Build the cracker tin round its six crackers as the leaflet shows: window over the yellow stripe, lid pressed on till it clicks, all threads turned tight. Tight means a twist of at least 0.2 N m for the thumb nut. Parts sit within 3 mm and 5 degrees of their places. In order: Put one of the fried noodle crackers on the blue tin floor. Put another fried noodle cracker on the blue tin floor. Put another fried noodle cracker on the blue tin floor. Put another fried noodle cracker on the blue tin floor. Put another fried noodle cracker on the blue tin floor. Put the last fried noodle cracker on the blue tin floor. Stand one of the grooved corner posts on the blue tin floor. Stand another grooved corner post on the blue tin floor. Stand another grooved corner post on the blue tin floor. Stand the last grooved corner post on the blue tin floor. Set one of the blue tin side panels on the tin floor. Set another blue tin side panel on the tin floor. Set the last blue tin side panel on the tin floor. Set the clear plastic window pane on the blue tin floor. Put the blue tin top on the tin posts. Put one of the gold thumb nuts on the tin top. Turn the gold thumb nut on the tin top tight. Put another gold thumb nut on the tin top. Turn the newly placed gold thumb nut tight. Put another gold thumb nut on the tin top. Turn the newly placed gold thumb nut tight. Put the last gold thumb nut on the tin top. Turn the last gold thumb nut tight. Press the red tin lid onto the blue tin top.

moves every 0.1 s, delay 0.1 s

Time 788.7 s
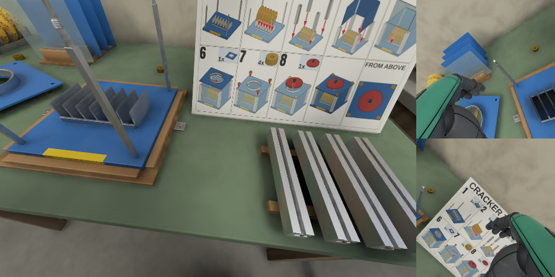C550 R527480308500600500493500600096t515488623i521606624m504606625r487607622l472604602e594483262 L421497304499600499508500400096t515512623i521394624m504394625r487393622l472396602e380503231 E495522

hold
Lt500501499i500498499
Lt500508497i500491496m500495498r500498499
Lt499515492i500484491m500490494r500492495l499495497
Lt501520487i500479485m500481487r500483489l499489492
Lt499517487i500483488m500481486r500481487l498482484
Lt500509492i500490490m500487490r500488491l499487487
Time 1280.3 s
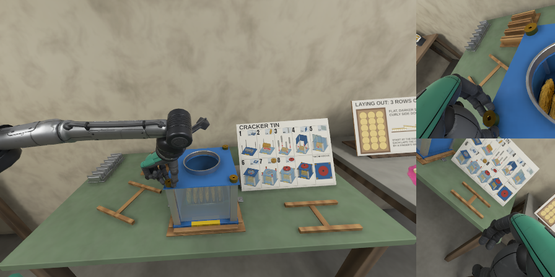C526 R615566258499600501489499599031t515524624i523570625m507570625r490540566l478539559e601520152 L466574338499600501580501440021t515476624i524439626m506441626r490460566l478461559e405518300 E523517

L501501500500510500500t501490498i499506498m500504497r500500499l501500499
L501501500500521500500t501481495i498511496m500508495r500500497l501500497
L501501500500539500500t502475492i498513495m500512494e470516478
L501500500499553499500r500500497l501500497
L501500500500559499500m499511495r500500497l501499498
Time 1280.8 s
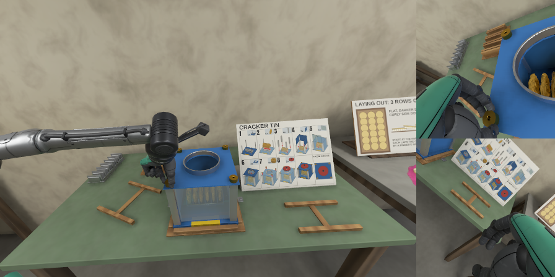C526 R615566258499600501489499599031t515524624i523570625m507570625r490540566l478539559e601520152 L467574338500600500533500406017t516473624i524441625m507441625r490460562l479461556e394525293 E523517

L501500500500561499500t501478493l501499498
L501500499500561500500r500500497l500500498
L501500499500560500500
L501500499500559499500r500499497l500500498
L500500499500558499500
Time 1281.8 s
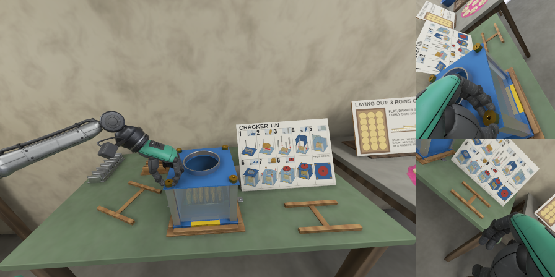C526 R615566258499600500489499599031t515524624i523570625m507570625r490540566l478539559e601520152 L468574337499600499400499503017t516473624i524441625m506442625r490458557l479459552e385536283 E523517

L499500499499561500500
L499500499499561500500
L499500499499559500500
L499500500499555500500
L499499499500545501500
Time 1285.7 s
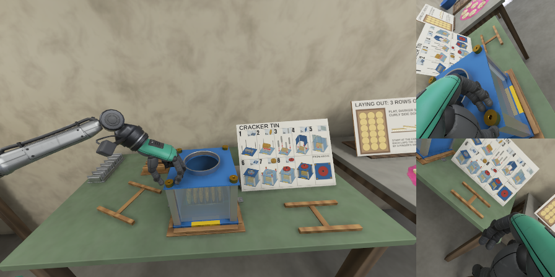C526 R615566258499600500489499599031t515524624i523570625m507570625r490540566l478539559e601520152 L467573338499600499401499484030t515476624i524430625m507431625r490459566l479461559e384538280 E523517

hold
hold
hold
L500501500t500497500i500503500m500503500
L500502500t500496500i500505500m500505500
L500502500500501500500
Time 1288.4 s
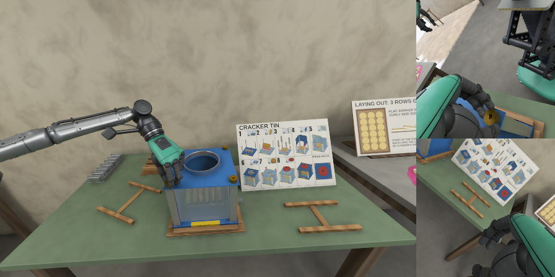C526 R615566258499600500489499599031t515524624i523570625m507570625r490540566l478539559e601520152 L467574337499600499424500565020t517474624i524436626m505442625r490459558l478460553e396527295 E523517

L499501500500468501500t501502500i500497500
L499500500500457500500t499504500i500494500m500490500r500500502l500500502
L499500501500452500500i500493500m501489500r500502503l500501504
L499500501500456500500t498501501i499493500m501490500r500502503
L500500501501465500500t498498500m501497500r500501503l501500504
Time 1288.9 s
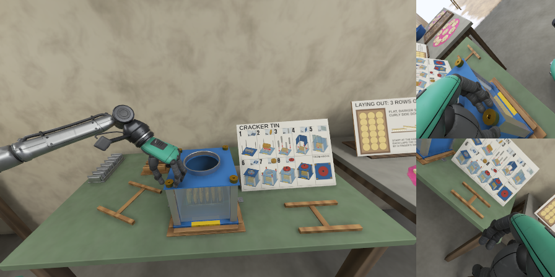C526 R615566258499600501489499599031t515524624i523570625m507570625r490540566l478539559e601520152 L467574338499600498400499504033t517478624i524430625m506430625r490461561l478461557e386535284 E523517

L500500500501477499500m500501500l501500502
Lr500500502l501500502
L500500500i500502500r500500502l500500501
hold
Li501503500
Lr500499501
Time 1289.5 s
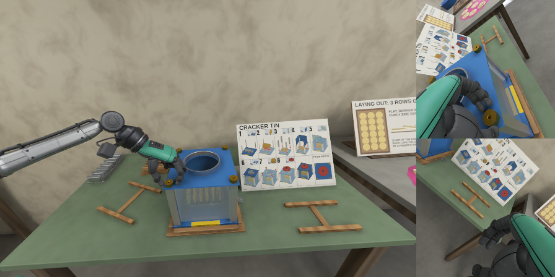C526 R615566258499600501489499599031t515524624i523570625m507570625r490540566l478539559e601520152 L467574338500600499401500484030t515476624i524431625m506431625r490460565l479461559e383538280 E523517

hold
Lr500499501
L500500499
hold
Li499500500
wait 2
Lt500496500i500505500m500504500
hold
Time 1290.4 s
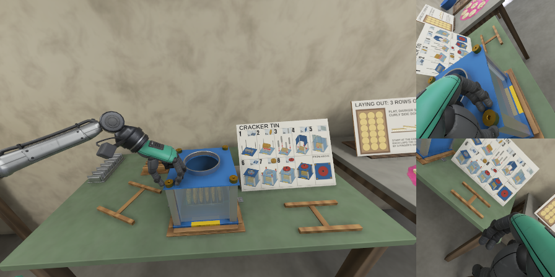C526 R615566258499600501489499599031t515524624i523570625m507570625r490540566l478539559e601520152 L467574337500600499401500484028t515475624i523432625m506432625r490460566l479461559e383538280 E523517

L500500500500501501500i500505500m500504500
Lt500502500i500505500m500504500
L500500500500502500500i500505500m500504500
L500500500500503500500i500505500m500504500
L500500500500507500500i500500499m500504500
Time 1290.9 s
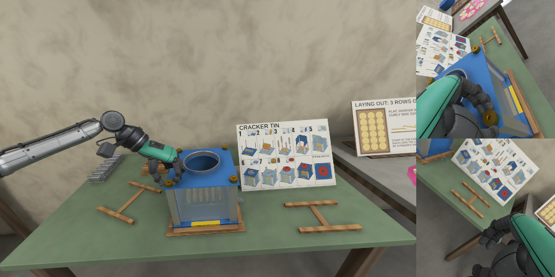C526 R615566258499600501489499599031t515524624i523570625m507570625r490540566l478539559e601520152 L467574338499600499401499487023t515476624i524438626m506438625r490460566l479461559e383538280 E523517

L499500499500513500500i500500499m500504500
L499500499500524500500m500505500
L499500499500533500500t501490498i499506499m500504498r500500499l500500499e514484521
L500500499499539500500t502479495i498512497m500508496r500500497l500500498
Re499498500 L500500498499540500500t502472491i498516495m499511493l501500497e522479526
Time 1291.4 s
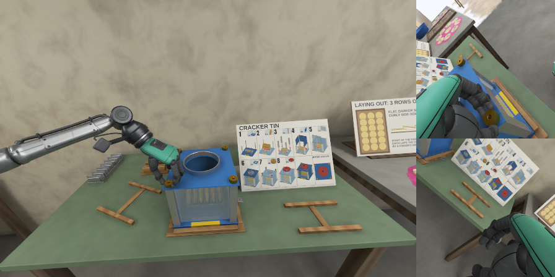C525 R616567258499600501489499599031t515524624i523570625m507570625r490540566l478539559e601520152 L467575338499600499404499530018t517473624i524438626m506441625r490460565l478461558e389533288 E523517

L500500498499537500500t501474491r500500497
L499499497500532500500t500475491m500510495r500500497l501499497
L499500497500520500500i497516494m501508496r500500497
L498500497500509501500m501506497r500500497l500500498
Lt498476491i497517494m500504498r500500497l500500498
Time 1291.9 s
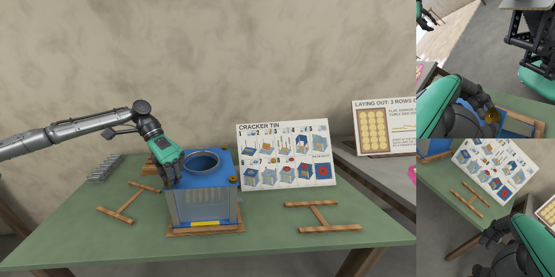C526 R615566258499600500489500599031t515524624i523570625m507570625r490540566l478539559e601519152 L467574337499600499426500567015t519471624i524438626m506446623r491460560l479460554e396527295 E523517

hold
hold
Lt498488496i499509497m500502499
L497500496500499501500t500501500i500501500m501500500r500500501l500500501
L497500497500496500500i500499500m500499500
L498500497500490500500t500501500i500498500m500498500
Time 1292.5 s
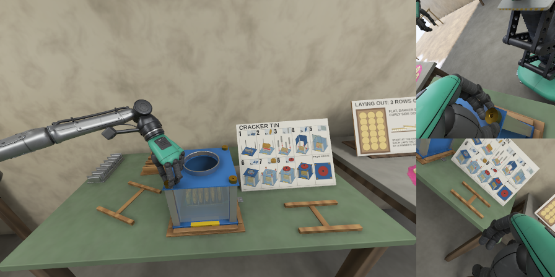C526 R615566258499600500489500599031t515524624i523570625m507570625r490540566l478539559e601519152 L467574337499600499425500566018t519473624i524437626m506445623r491460559l479460554e396527295 E523517

L498500498500476501500t500501500i500498500m500497500
L498500498500462501500t500502500i500497500m500497500
L498500499500453500500t499505500i500493500m501488501r500500502l500500502
L499500499500453500500t498505500i500492499m501487501r500500503l501501503
L500500500500460500500t497502500m501487501r500500504l501502503
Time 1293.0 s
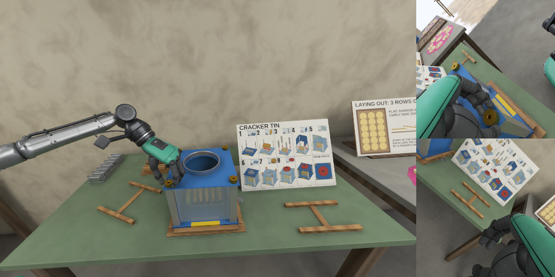C526 R615566258499600501489499599031t515524624i523570625m507570625r490540566l478539559e601519152 L467574337498600498401499511031t517478624i524431625m506433624r491460561l479460555e386535285 E523517

L500500501501471499500t498498501i500496500m500496501r499499503l500501503
L500499501501484499500t499497500i500501500m500501500r499499503l500500502
Li500503500r500500502
Li500503500m500502500r500500502l500500501
Ll500500501
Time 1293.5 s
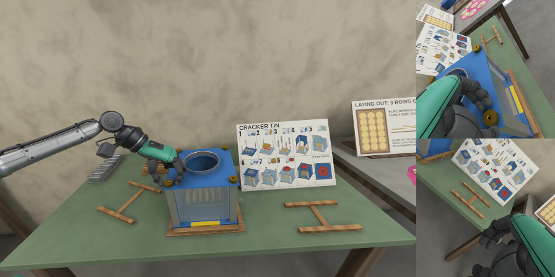C526 R615566258499600501489499599031t515524624i523570625m507570625r490540566l478539559e601519152 L467574337499600499401499484030t516476624i524430625m506431625r490460566l479461559e383538279 E523517

hold
Lt499496500i500504500m500504500
L500500499
Li500504500m500504500
L500500499500501500500t500502500i500504500m500504500
Li500504500m500504500
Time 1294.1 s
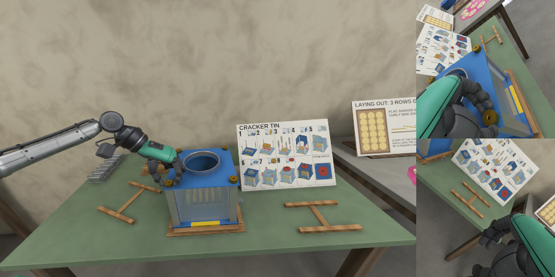C526 R615566258499600501489499599031t515524624i523570625m507570625r490540566l478539559e601519152 L467574337500600499401499485024t515475624i524436625m506436625r490460566l478461559e383538279 E523517

L500500500500502500500i500504500m500504500
L500500500500505500500i500504500m500504500
L500500500500510500500i500500501m500505500
L500500500500519500500t500497500i500501500m500501500
L499500500500529500500t501488498i499505498m500504498r500500498l500499499
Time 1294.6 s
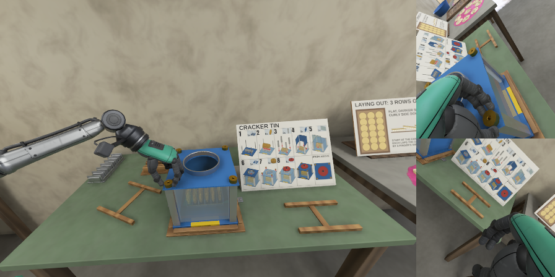C526 R615566258499600501489499599031t515524624i523570625m507570625r490540566l478539559e601519152 L467574337499600499400499499022t515476624i524438626m506440626r490460566l478461559e385537282 E523517

Re500500500 L499500499500537500500t502478494i498511496m499508495r500500497l501500497e516480523
L500500499500539500500t502477493i498512496m499510495l501499497
L500500499500538501500t500481494i498510496m500508496r500500497
L500500498500535501500t497480493i498513495m500509496r500500497l501499498
L500500498499527500500t494477492i498515495l500500498
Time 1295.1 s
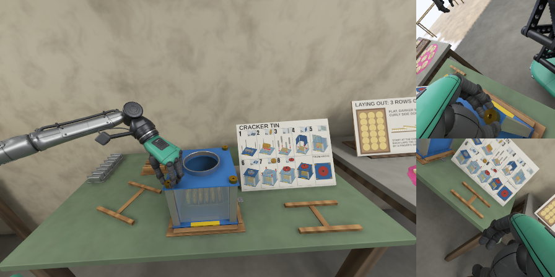C526 R615566258499600500489500599031t515524624i523570625m507570625r490540566l478539559e601519152 L467574337499600499418499558016t520471624i523437625m505443624r490459562l479460556e394528293 E523517

L499500497499514500500t494476491i498516494m500508496r500500497l500500498
L498499497500505500500t497476491m501505497l500500498
Lr500499497l500499498
hold
L498500496500500501500t497482494i499513496m500504498l500500499
Lt499494498i500504499m500501499r500501501l500501500
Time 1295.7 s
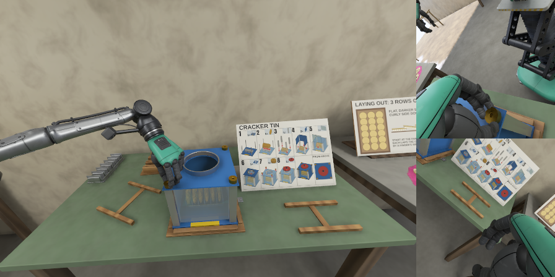C526 R615566258499600500489500599031t515524624i523570625m507570625r490540566l478539559e601519152 L467574337499600499426500567015t518471624i523437625m506445624r490459558l478459552e396527295 E523517

L498500496500499501500t500501500i500499500m500499500l500501501
L498500497500496501500t500501500i500498500m500498500
L498500497500490500500t500501500i500498500m500497500
L497500498500475500500t500501500i500497500m500497500
L498500499500461500500t500504500i500494500m500493500r500500501l501500501
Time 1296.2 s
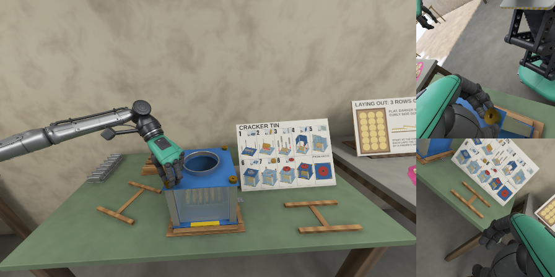C526 R615566258499600500489499599031t515524624i523570625m507570625r490540566l478539559e601519152 L467574337499600499417500555022t517474624i523435625m505441624r490460559l478460553e393528293 E523517

L499500500500453500500t499504500i500494500m500489501r500500502l501500503
L499500500501453500500t498503500m501489501l500500504
L500499501501461500500t498499500m501494501r500500502
L500499501501471500500m501500500r500500502l500501502
L500499501500484500500i501500500m500502500r500500502l500500502
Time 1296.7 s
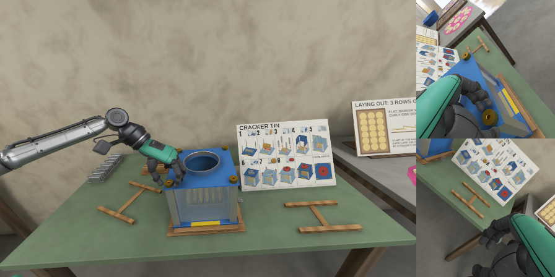C526 R615566258499600501489499599031t515524624i523570625m507570625r490540566l478539559e601519152 L467574337499600499400499493033t515477624i523430625m506429625r490460561l478460557e384537281 E523517

L500500500r500500502
Li500501500r500500502l501500502
Lr500500502l501500501
Lr500500502
L500500499500507500500
